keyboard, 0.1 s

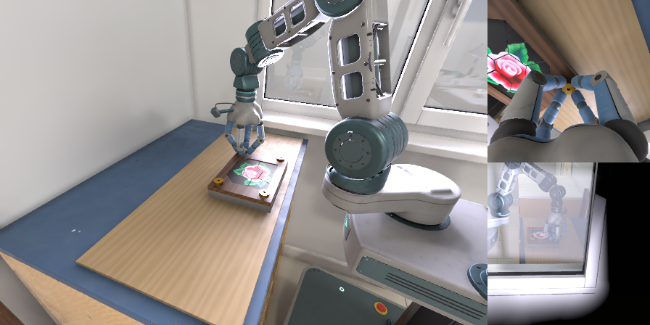R 13 332 646, 0 100 0, 26 0 97, 20, tips 0 -20 157, 19 0 157, 0 19 157, -20 0 157. Base. Camera 393, 2 51 86, 100 -4 0

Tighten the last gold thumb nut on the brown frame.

> a1 e12 x15
